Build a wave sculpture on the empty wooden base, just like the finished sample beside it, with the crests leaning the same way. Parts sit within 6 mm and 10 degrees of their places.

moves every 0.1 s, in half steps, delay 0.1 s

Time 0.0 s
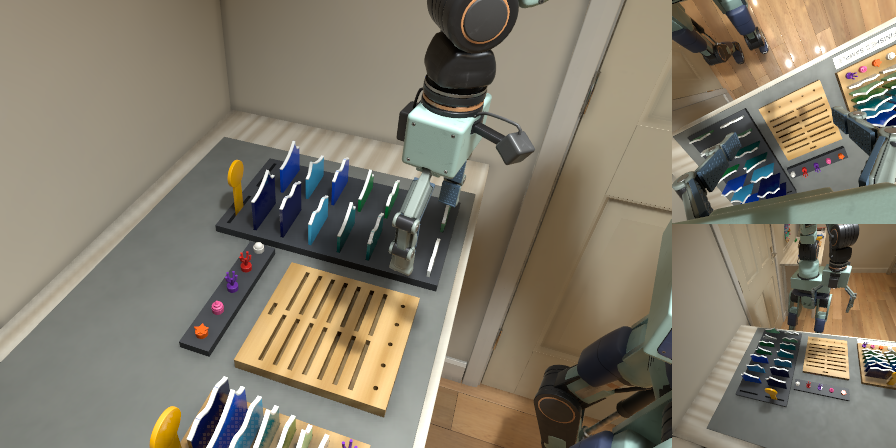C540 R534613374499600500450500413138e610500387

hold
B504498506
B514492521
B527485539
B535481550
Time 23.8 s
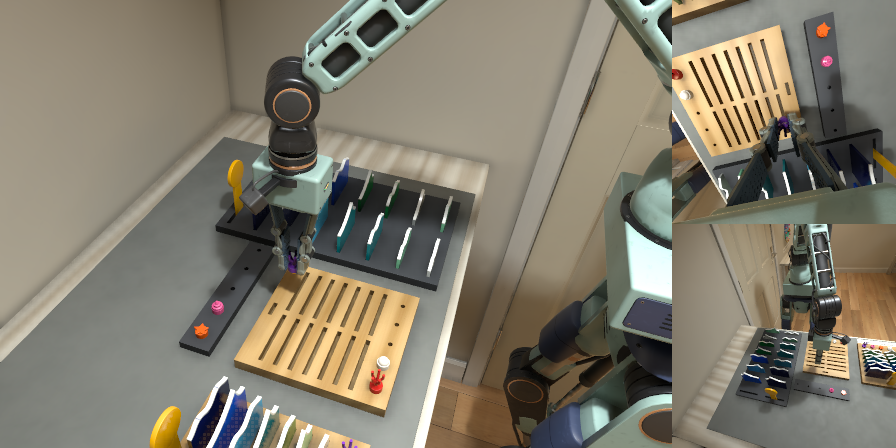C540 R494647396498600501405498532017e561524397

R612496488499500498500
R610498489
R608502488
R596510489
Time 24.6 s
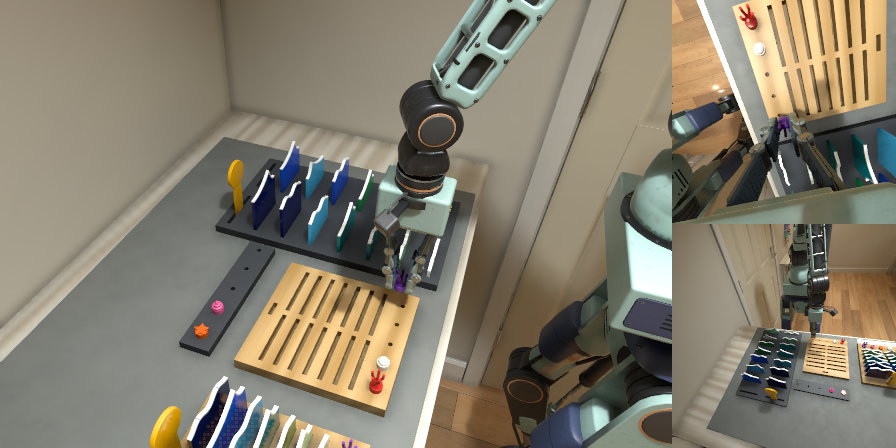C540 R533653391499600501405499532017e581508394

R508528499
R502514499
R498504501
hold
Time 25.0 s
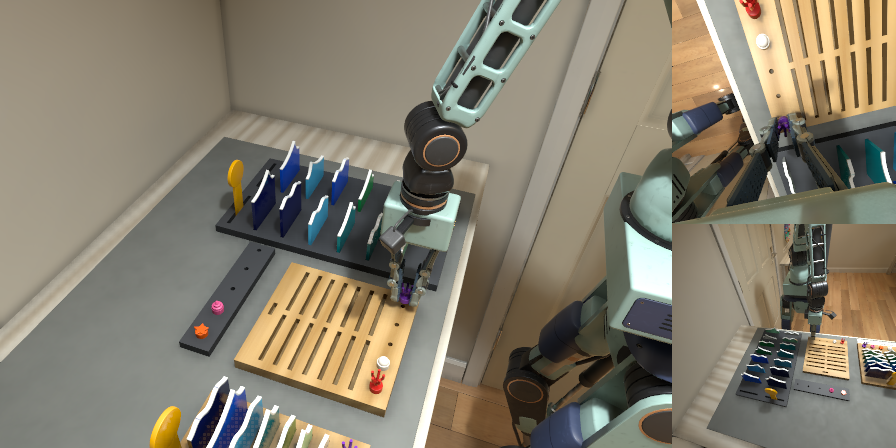C540 R535658391499600501405499532017e576511393

hold
R500504500
R499508498
R499512498
R500512500
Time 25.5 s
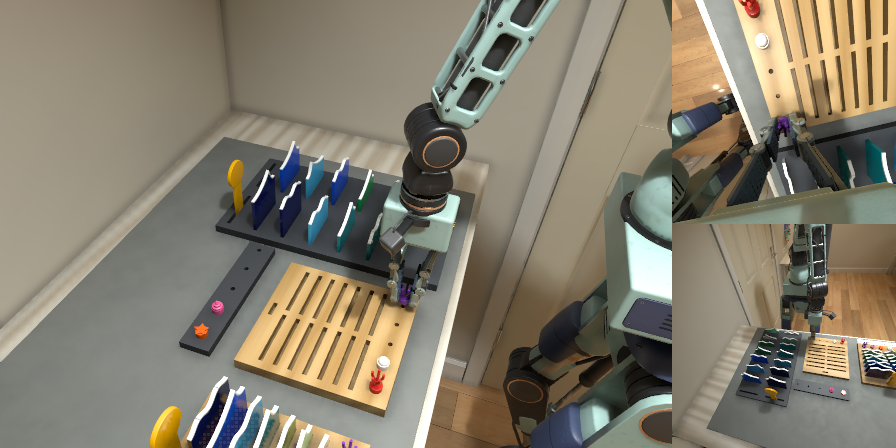C540 R535659391499600501405499532017e576511393

R500514500
R500516500
R500518500
R500520500
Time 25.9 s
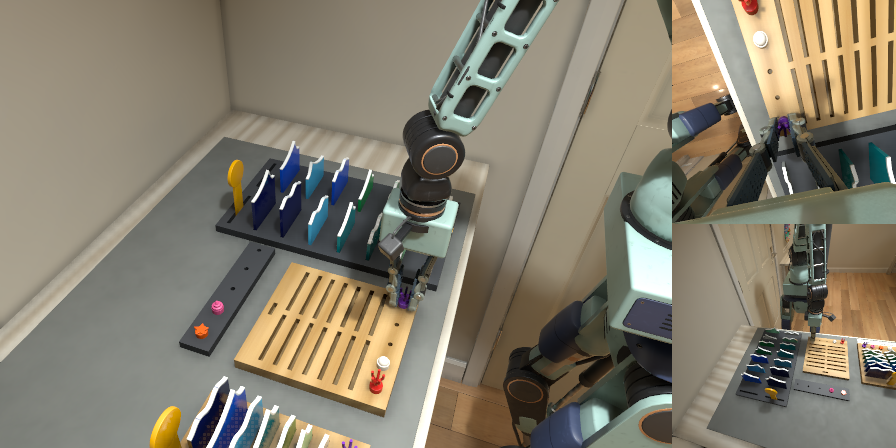C540 R535661391499600501405499532017e573513393

hold
hold
R500508500
R500502500500500500510
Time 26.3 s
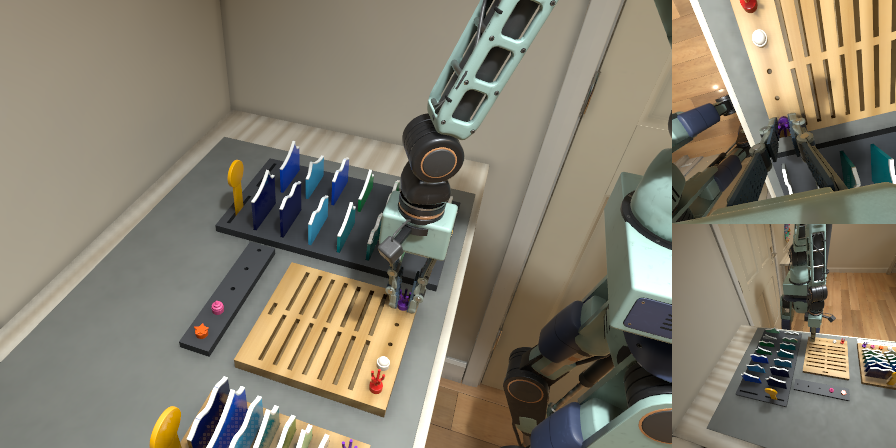C540 R535662391499600501405499532017e572513393

R500502500500500500509
hold
hold
R500496500
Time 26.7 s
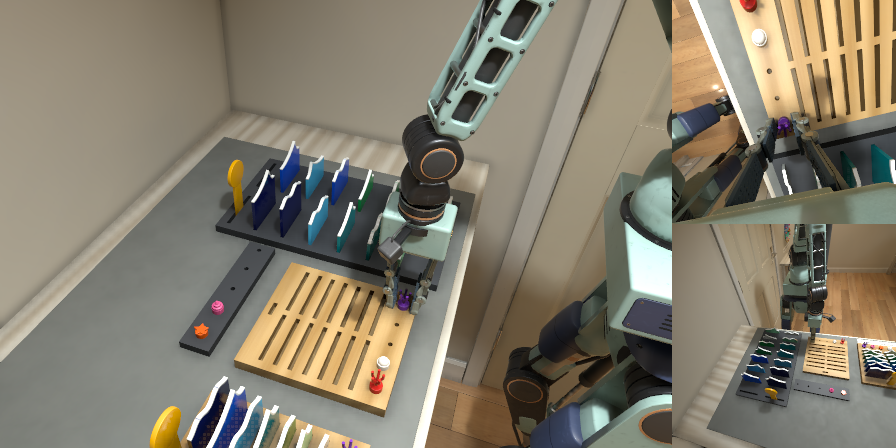C540 R535663391499600501405499532026e572513393

R500486500
R500474500
R499458498
R493446498e541472510
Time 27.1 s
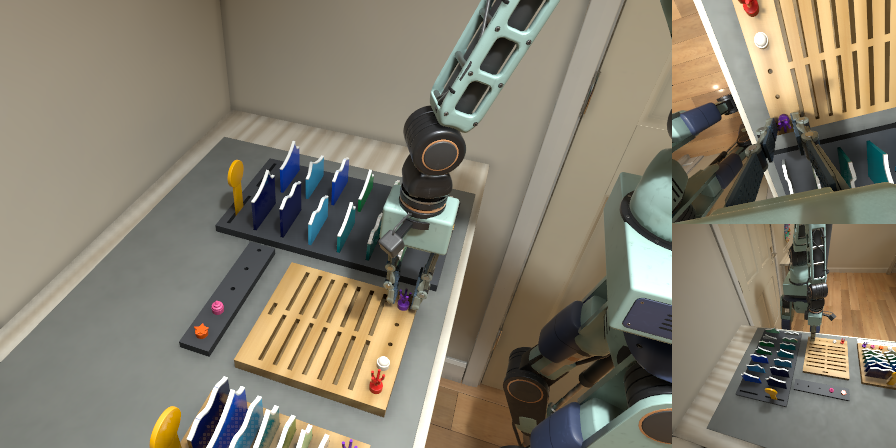C540 R535658391499600501405499532026e575512393

R483448499
R468458500500500500504
R448470496
R429478496
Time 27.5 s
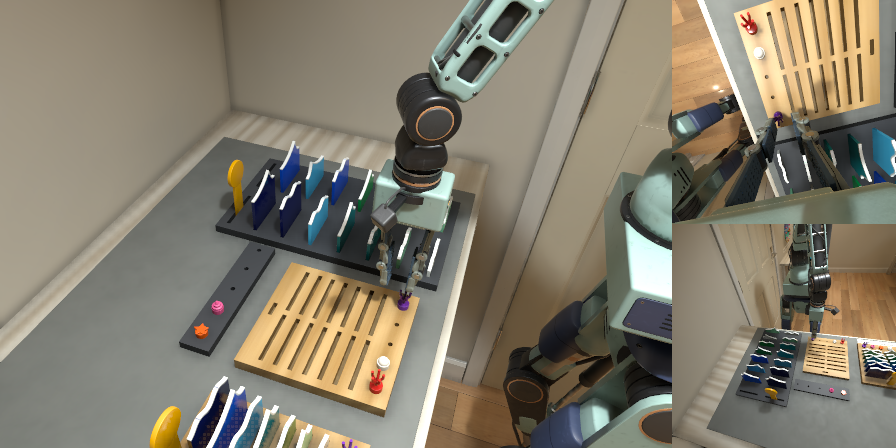C540 R530648390499600501405498532030e582507394

R415490497
R406502495
R399506494500500500500
R394508493
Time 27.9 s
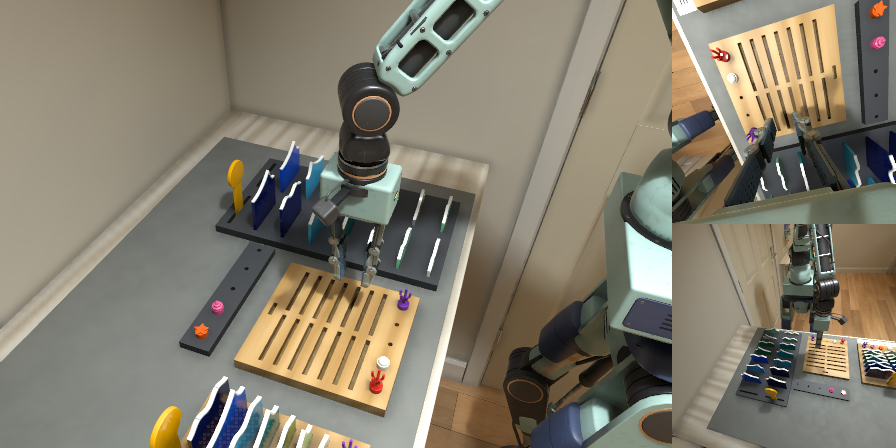C540 R511646390499600501405499532030e574512394

R399510494
R397510494
R395510495
R398510496e444570504
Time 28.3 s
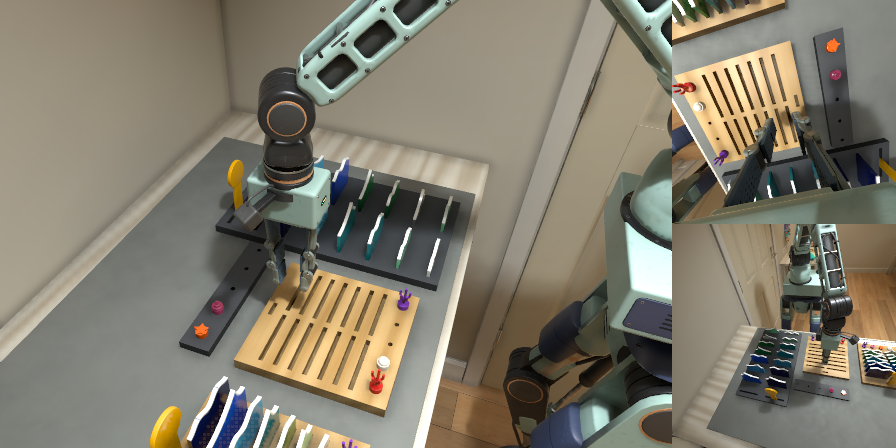C540 R488648388500600501405500532030e560525393

R397510494
R403510494
R418512495
R438514497
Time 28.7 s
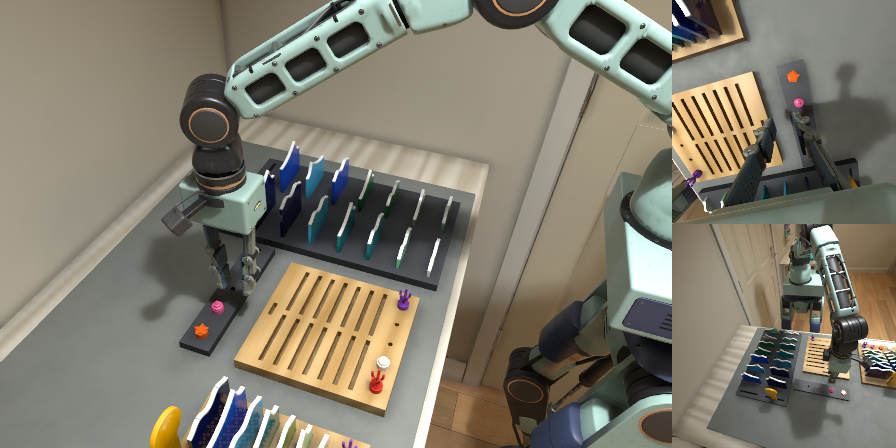C540 R467650387500600501405500532030e548542393

R466518499
R487518498
R496510499
hold
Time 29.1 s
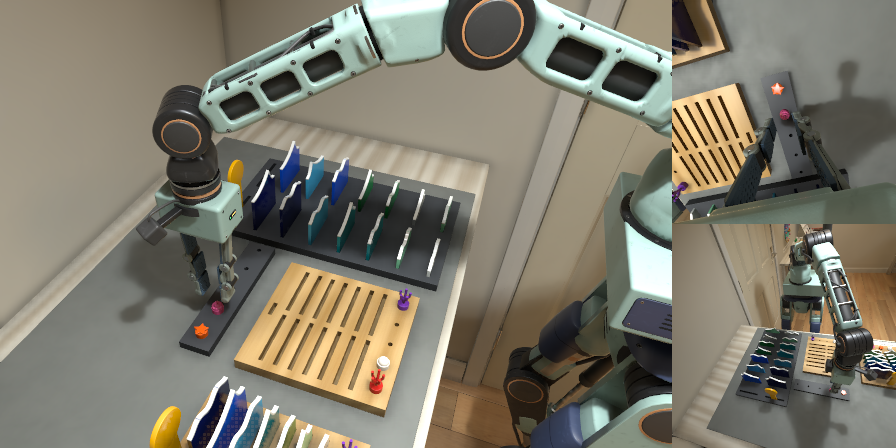C540 R461654387500600501405500532030e543553392

R500500500
hold
R500502500
R500512500
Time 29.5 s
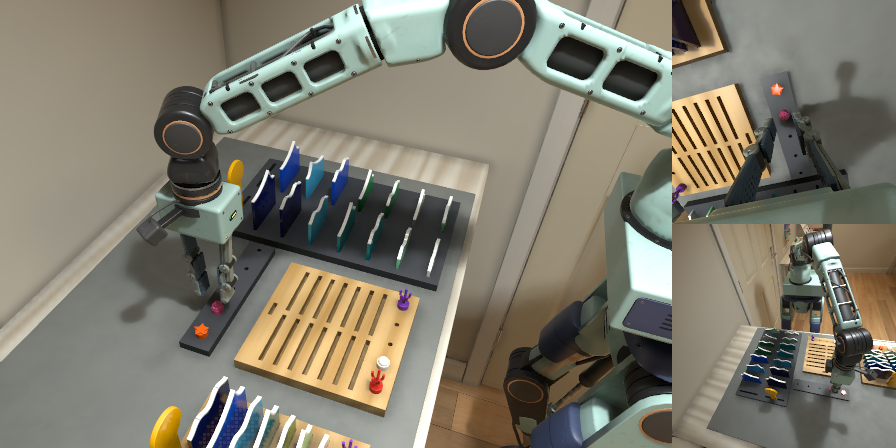C540 R461654387499600501405499532030e543553392

R500522500
R500530500
R500532500
R500530500
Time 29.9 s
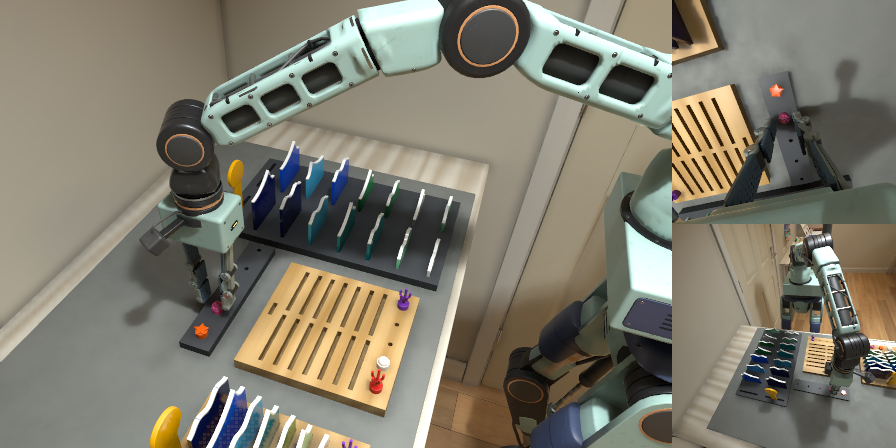C540 R461659387499600501405499532030e542555392

R500524500
R500514500
hold
R500500500
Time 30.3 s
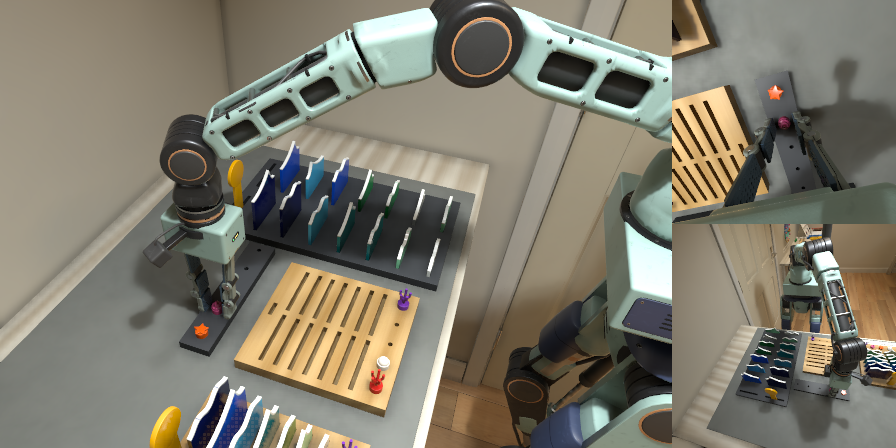C540 R461663387499600501405499532030e541558392

R500500500500500500470
R500500500
hold
hold
hold
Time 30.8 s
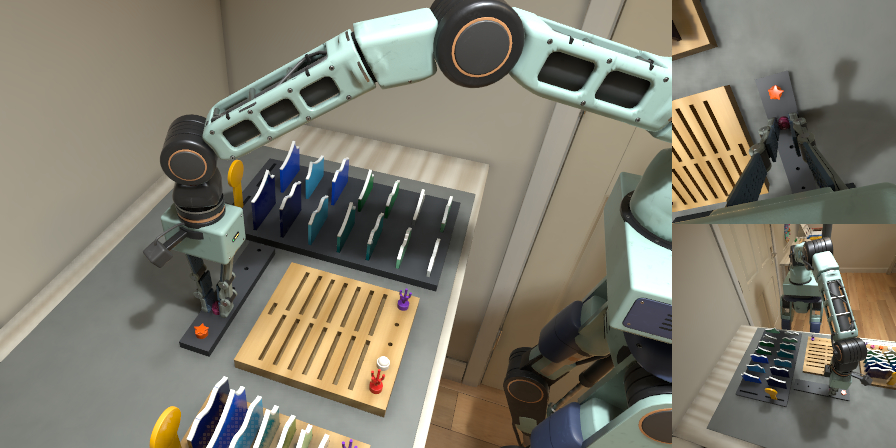C540 R461663387499600501405499532018e541558392

hold
hold
hold
R500486500
R500472500
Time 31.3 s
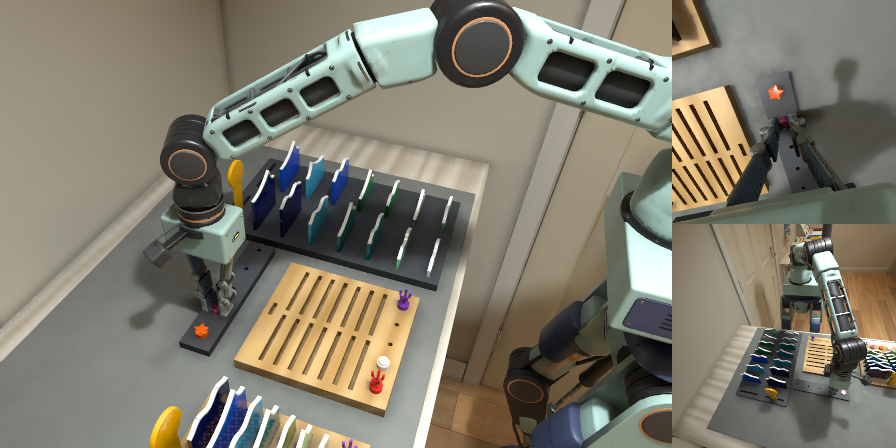C540 R461663387499600501405499532017e541558392

R506458500
R516452499
R533454498
R551464496
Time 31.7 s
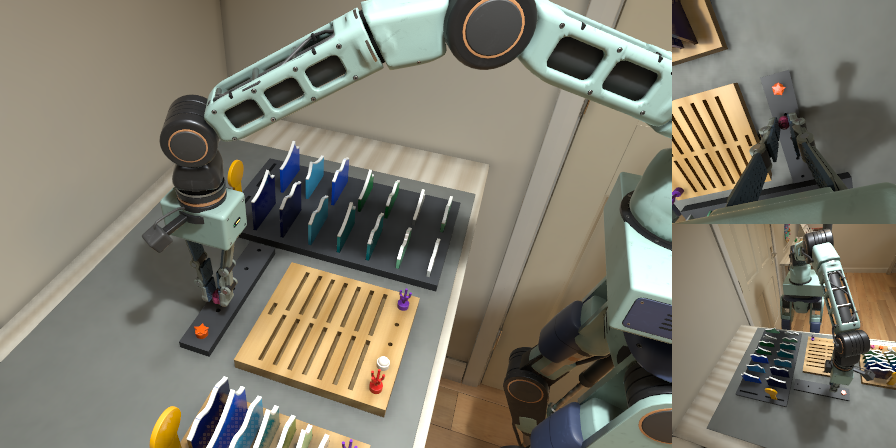C540 R462655387499600500405499532017e544551392

R571478493
R590488493
R601498494e550428505
R607506492e550434505
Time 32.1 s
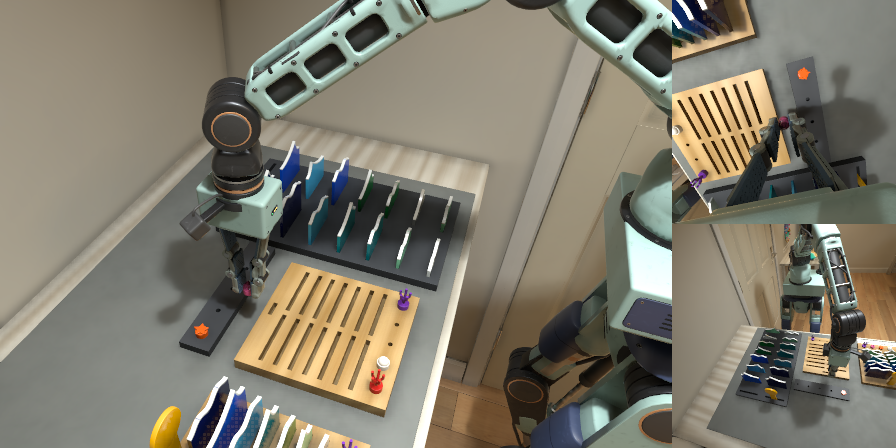C540 R477650386498600501405498532017e553534391

R609510491
R609508491
R609510491
R609510491
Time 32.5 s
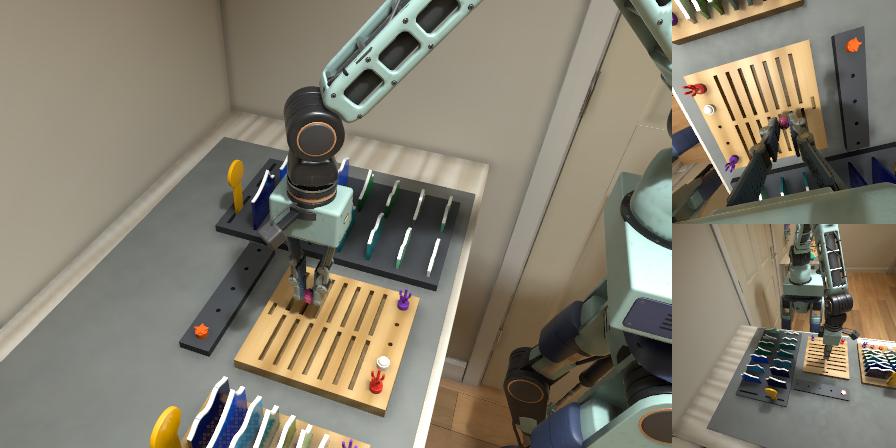C540 R500651384498600501405498532017e564520391

R605508493
R599508493
R582512494
R560518497
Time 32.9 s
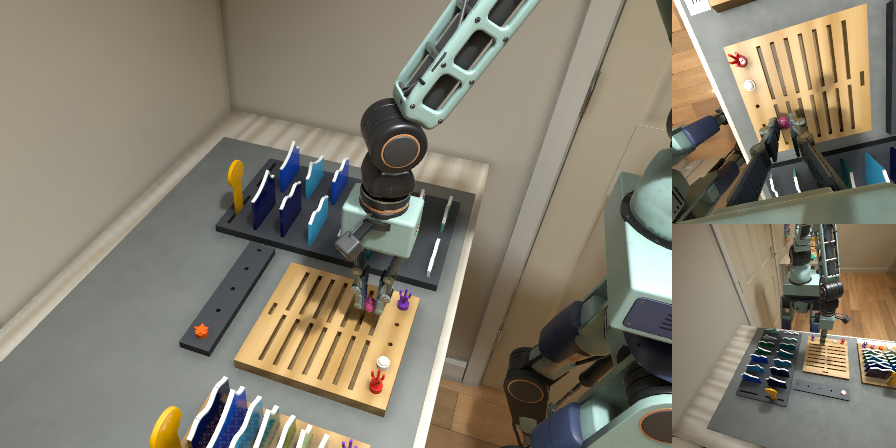C540 R523653382498600500405498532017e574512389

R533520498
R513520500
R502512499
R500504500
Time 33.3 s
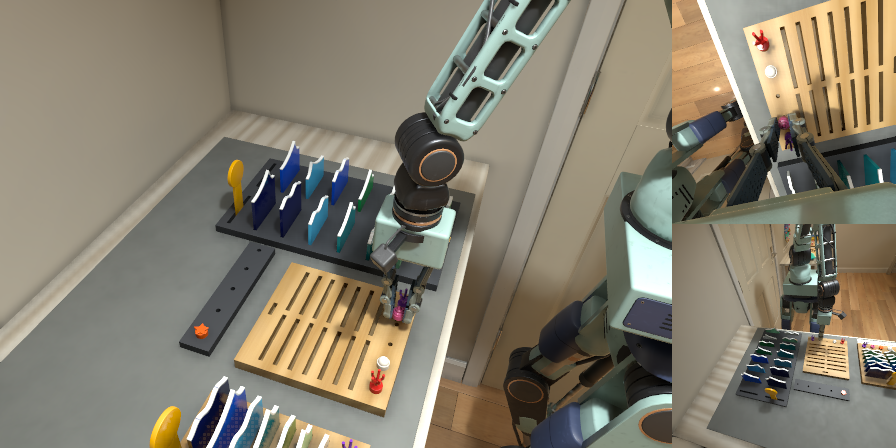C540 R531657381499600501405499532017e575511388

hold
hold
R500510500
R500518500
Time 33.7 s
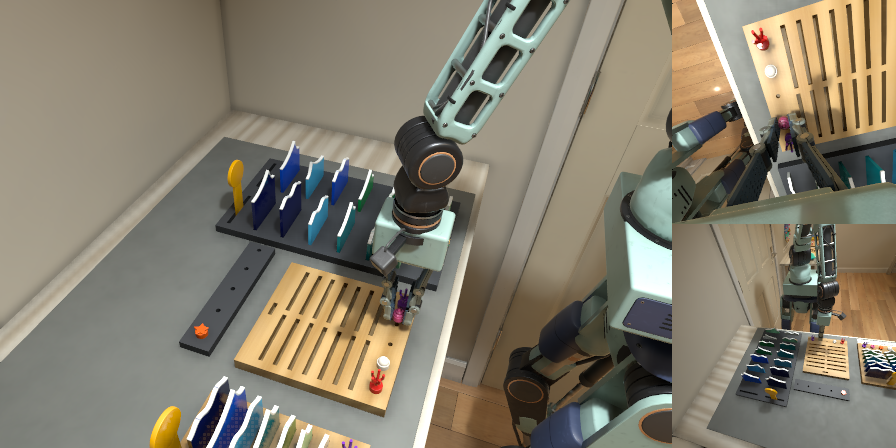C540 R531658381499600500405499532017e575512388

R500520500
R500518500
R500518500
R500520500
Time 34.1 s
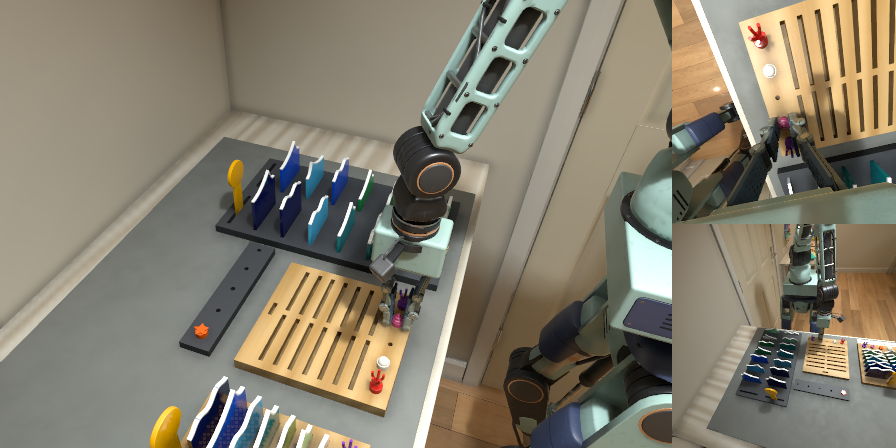C540 R531662381499600500405499532017e572514387

hold
hold
R500508500
R500502500500500500510
R500500500500500500509
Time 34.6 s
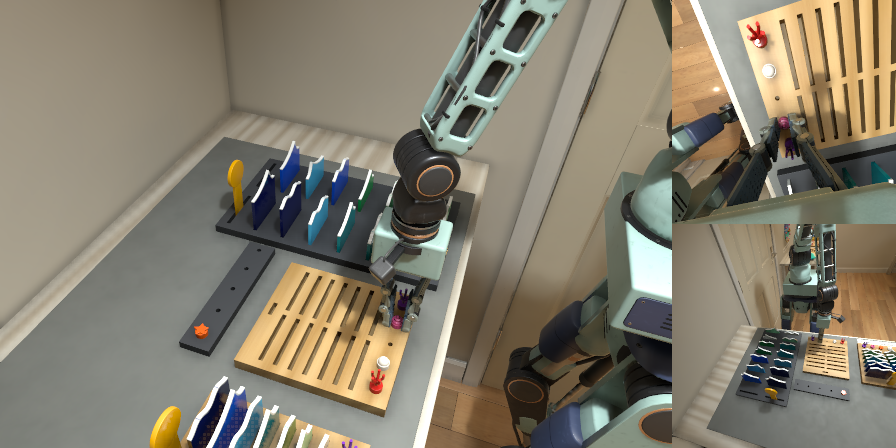C540 R531662381499600500405499532017e571514387

hold
hold
hold
R500488500
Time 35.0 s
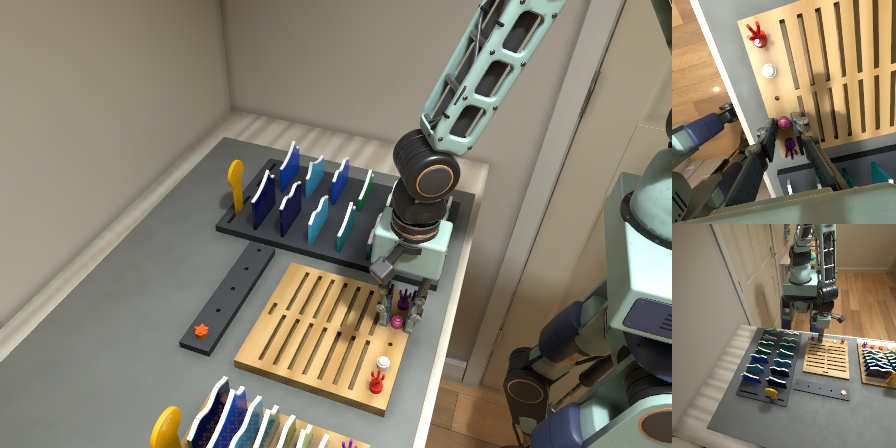C540 R531662381499600500405499532026e571514387

R500472500
R499456498e532476515
R495446497e537474515
R481448500e530480509
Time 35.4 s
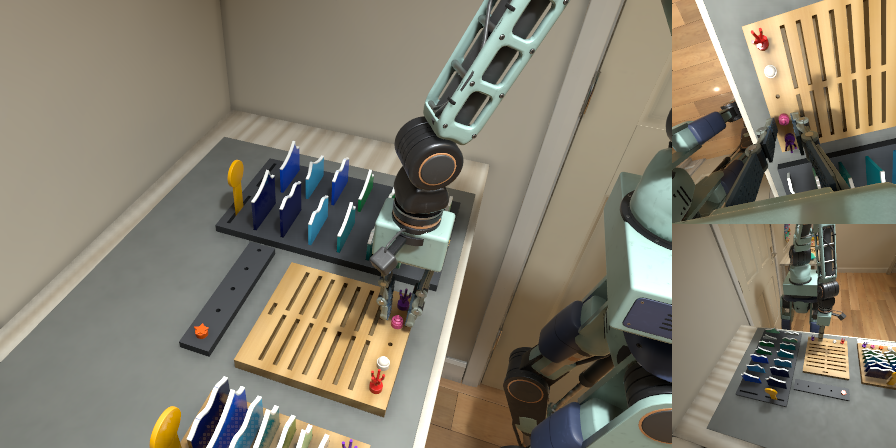C540 R531657381499600500405499532026e576511389

R468458498499500498504
R448470496
R429478494500500500500
R413492493
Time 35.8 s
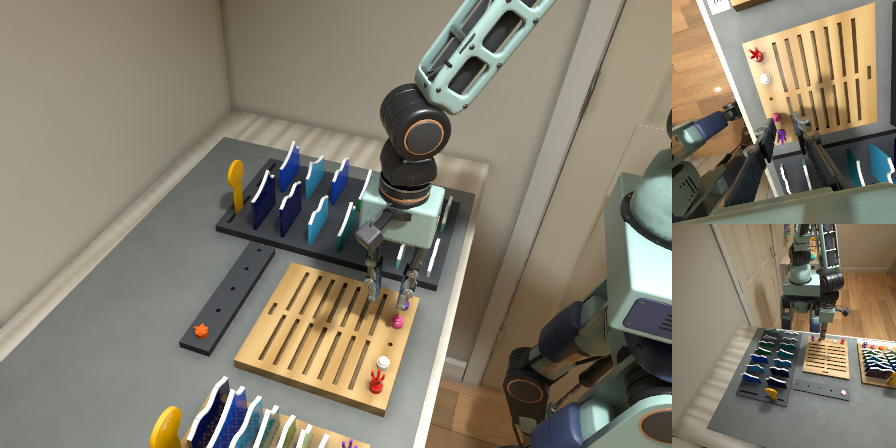C540 R525647380499600500405499532030e579509390

R405502492
R398506492
R396508490
R396510492
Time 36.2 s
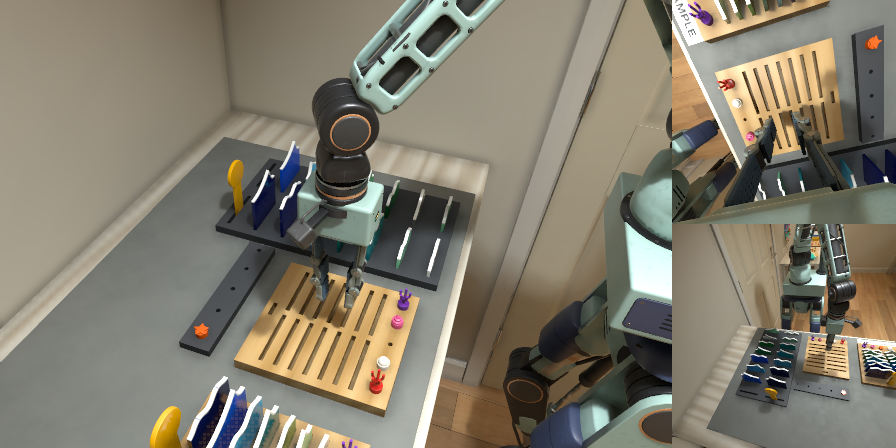C540 R504646379500600500405500532030e568517389

R396510492
R394510491
R393510489
R398510490
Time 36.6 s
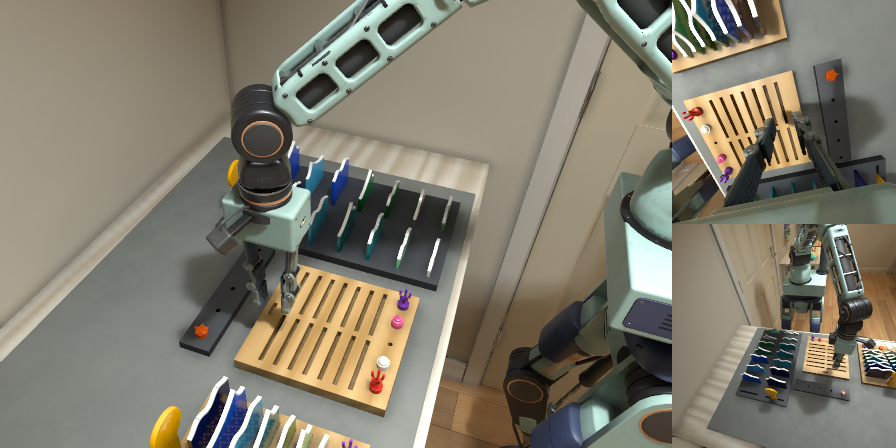C540 R482648377500600500405500532030e555531388

R404510490
R420512493
R437516495
R463518497
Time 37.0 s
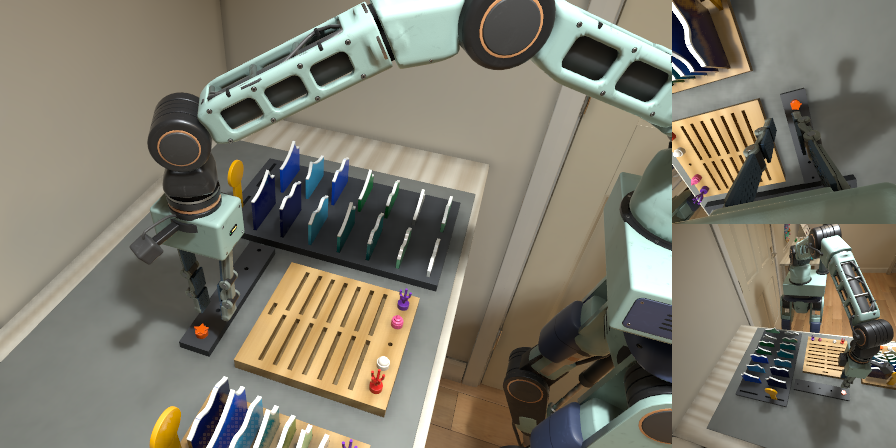C540 R462650376501600500405500532030e544552386

R485518499
R496510499
hold
hold
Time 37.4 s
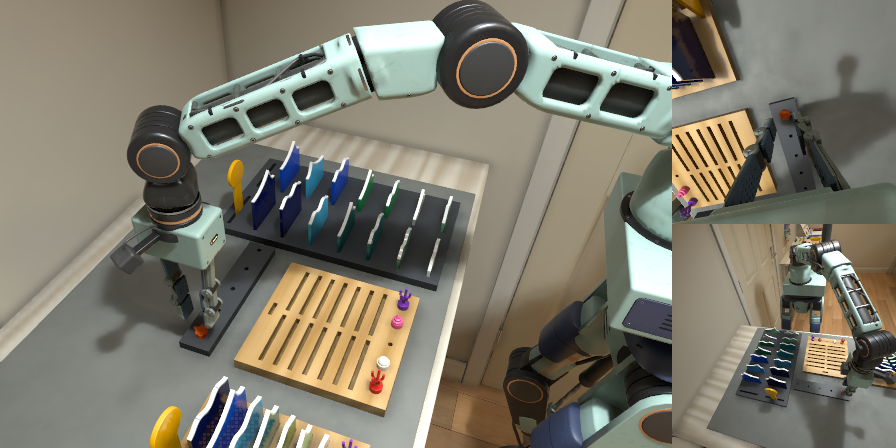C540 R457654375500600500405499532030e541560385

R498510501
R498522501
R500532500
R500534500
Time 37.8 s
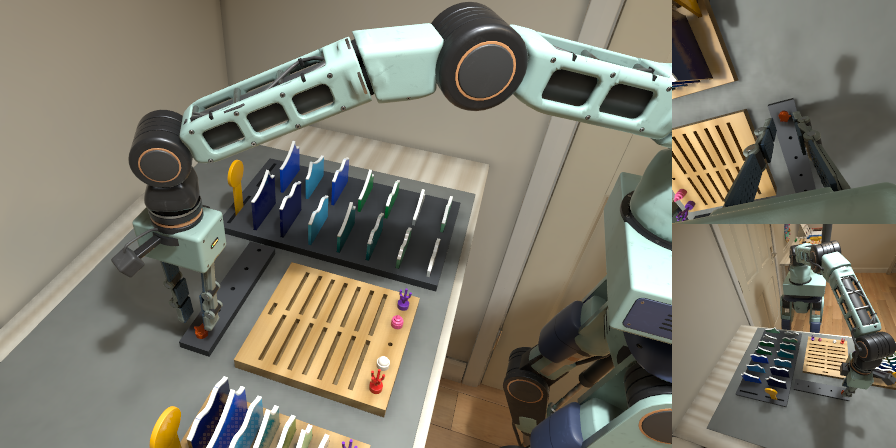C540 R457656375499600500405499532030e541561385

R500530500
R500524500
R500514500
hold
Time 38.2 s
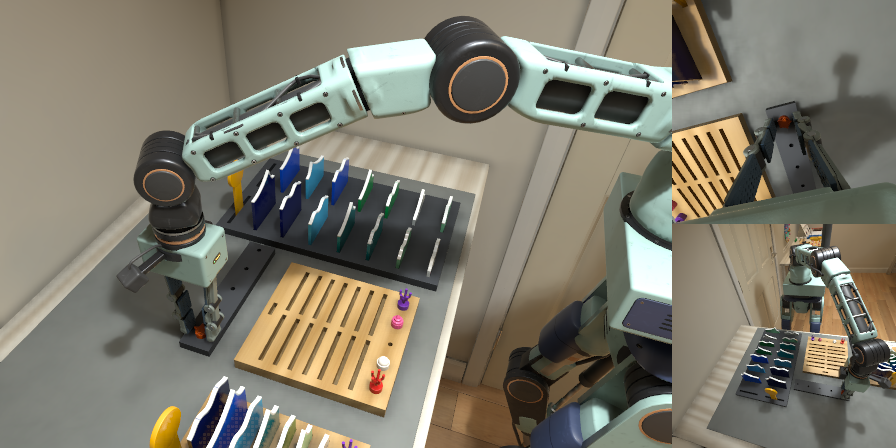C540 R457662375499600500405499532030e540565385

hold
R500498500500500500470
hold
R500500500
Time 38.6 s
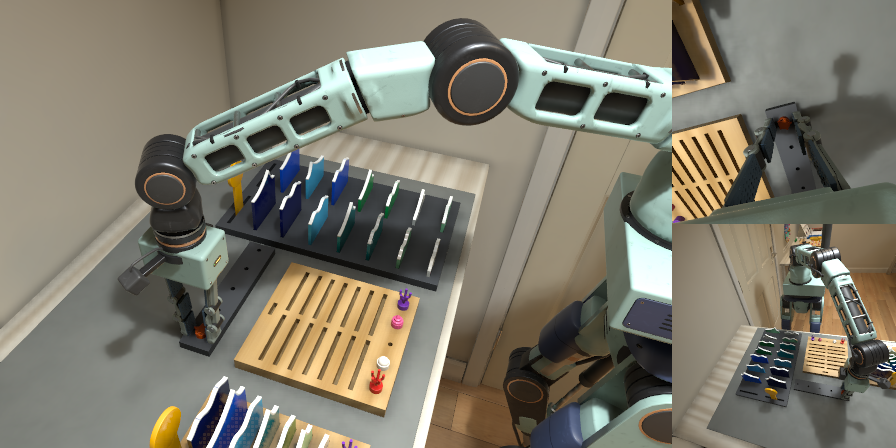C540 R457663375499600500405499532028e540565385

hold
hold
hold
hold
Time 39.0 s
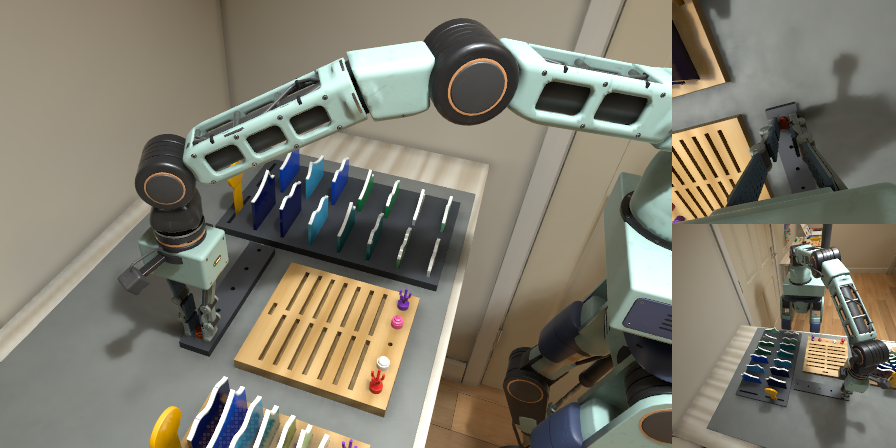C540 R457663375499600500405499532017e540565385

hold
R500486500
R500470500
R506456500
R517452501
